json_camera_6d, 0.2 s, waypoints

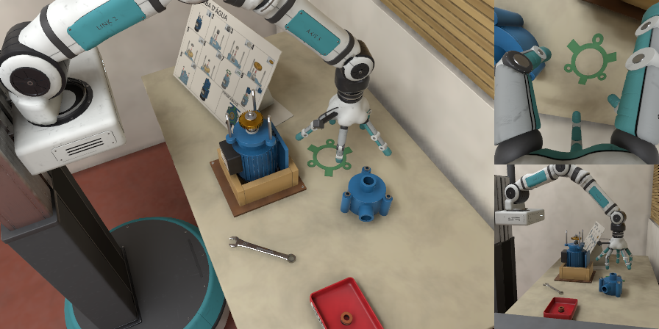R 255 -71 1142, 8 62 78, 30 -76 57, 123, tips 0 -71 147, 113 -37 129, 40 55 147, -40 55 147, -113 -37 129. Base. Camera 973, -8 -62 -78
{"arm": {"position": [0.255, -0.071, 1.142], "rotation": [-0.950, -0.185, 0.250, 0.299, -0.761, 0.575], "gripper": 0.123, "thumb": [0.000, -0.071, 0.147], "index": [0.113, -0.037, 0.129], "middle": [0.040, 0.055, 0.147], "ring": [-0.040, 0.055, 0.147], "little": [-0.113, -0.037, 0.129]}, "base": [0.000, 0.000, 0.000]}

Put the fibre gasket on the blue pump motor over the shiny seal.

{"arm": {"position": [0.245, -0.084, 1.194], "rotation": [-0.973, -0.120, 0.196, 0.215, -0.779, 0.589], "gripper": 0.105, "thumb": [0.000, -0.064, 0.147], "index": [0.112, -0.036, 0.131], "middle": [0.033, 0.046, 0.147], "ring": [-0.033, 0.046, 0.147], "little": [-0.112, -0.036, 0.131]}, "base": [0.000, 0.000, 0.000]}
